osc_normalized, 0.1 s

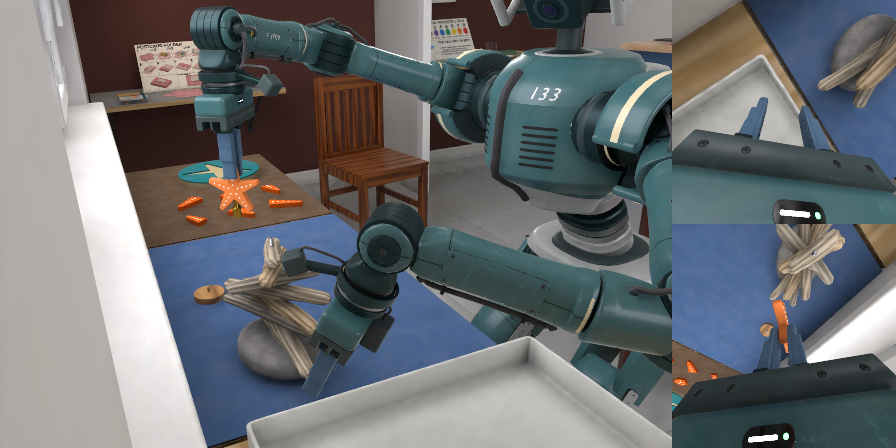R 573 -111 290, 1 0 -100, 59 81 1, 11. L 553 205 111, 31 -30 -90, -70 -71 0, 44. Base. Camera 743 766 538, -33 -87 -37, -93 38 -5

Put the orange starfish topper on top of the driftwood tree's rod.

[-0.028, 0.096, 0.020, -0.003, -0.002, 0.108, 1.00, 0.000, 0.000, 0.000, 0.000, 0.000, 0.000, 0.19, 0.000, 0.000, 0.000]
